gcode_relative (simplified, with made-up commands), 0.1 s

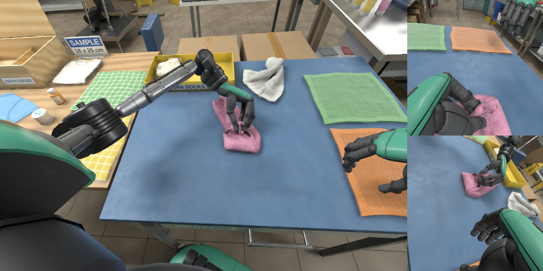R 428 -149 907, -1 0 -100, 34 94 -1, 47, tips 15 16 125, 21 78 125, 4 78 126, -12 78 122, -28 80 109. L 496 134 843, -62 -35 -70, -49 87 0, 4, tips 15 -33 125, 22 -51 126, 6 -53 126, -13 -48 123, -28 -49 109. Base. Head 29 45. Camera 149 39 1270, 51 34 -79, 47 -88 -8

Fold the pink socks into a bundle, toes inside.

T1 G91 G1 X0.0 Y0.0 Z0.0 A0.0 B0.0 C0.0 S47.6
T2 G91 G1 X-0.3 Y0.0 Z0.0 A0.0 B0.0 C0.0 S0.0
